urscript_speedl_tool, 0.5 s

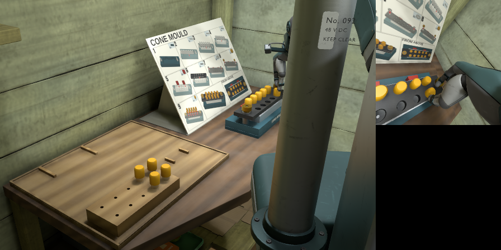R 294 413 1141, 0 100 0, 0 0 100, 15, tips 15 26 124, 15 68 125, 6 44 72. Base. Camera 515, 0 44 90, 100 -1 0

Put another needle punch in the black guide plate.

speedl(in_tool([0.121, -0.157, -0.028, 0.01, 0.00, -0.20]), a=5)
rq_move(216)
set_thumb([0.000, 0.000, 0.000])
set_index([0.000, 0.000, 0.000])
set_middle([0.000, 0.000, 0.002])
set_base([0.000, 0.000, 0.000])
